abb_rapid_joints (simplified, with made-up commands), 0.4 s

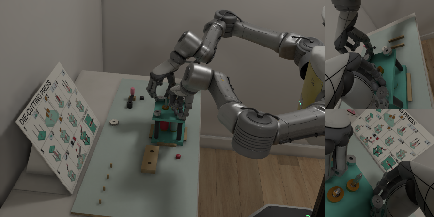R joints 85 50 -73 113 63 -68 61, 665 -42 141, -1 -1 -100, 90 44 -1, 25, tips 15 30 134, 26 72 135, 6 72 136, -11 44 68. L joints 84 63 -73 125 82 -53 26, 580 76 140, -1 1 -100, -53 85 2, 26, tips 15 -31 134, 26 -73 136, 6 -72 135, -11 -44 68. Torso joints 587. Base. Camera 562 1414 958, 6 -86 -51, -99 -10 5
T_ROB_R: MoveAbsJ [84.8,49.8,-73.4,112.9,62.7,-68.0,61.2], v10, fine, tool0;
T_ROB_R: g_MoveTo 25.3;
T_ROB_R: Set_thumb [15.3,30.4,133.5];
T_ROB_R: Set_index [26.2,72.0,135.3];
T_ROB_R: Set_middle [6.4,71.8,135.8];
T_ROB_R: Set_ring [-10.5,43.7,68.3];
T_ROB_L: MoveAbsJ [84.2,63.0,-72.7,124.7,82.3,-52.9,26.4], v10, fine, tool0;
T_ROB_L: g_MoveTo 25.5;
T_ROB_L: Set_thumb [15.4,-31.1,133.9];
T_ROB_L: Set_index [25.8,-73.4,135.8];
T_ROB_L: Set_middle [6.4,-72.3,135.3];
T_ROB_L: Set_ring [-10.7,-43.7,67.7];
Set_torso [586.5];
Set_base [0.0,0.0,0.0];

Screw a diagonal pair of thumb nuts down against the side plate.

T_ROB_R: MoveAbsJ [83.4,49.7,-66.5,99.6,98.5,-58.5,-6.8], v150, fine, tool0;
T_ROB_R: g_MoveTo 28.3;
T_ROB_R: Set_thumb [15.2,29.0,134.1];
T_ROB_R: Set_index [26.2,73.4,135.3];
T_ROB_R: Set_middle [6.5,73.3,135.3];
T_ROB_R: Set_ring [-10.5,43.7,70.3];
T_ROB_L: MoveAbsJ [83.3,55.9,-73.0,132.2,56.8,-81.9,86.2], v80, fine, tool0;
T_ROB_L: g_MoveTo 28.4;
T_ROB_L: Set_thumb [15.5,-29.2,133.9];
T_ROB_L: Set_index [25.7,-73.9,135.3];
T_ROB_L: Set_middle [6.4,-73.7,134.9];
T_ROB_L: Set_ring [-10.7,-43.7,69.7];
Set_base [0.2,0.0,0.0];
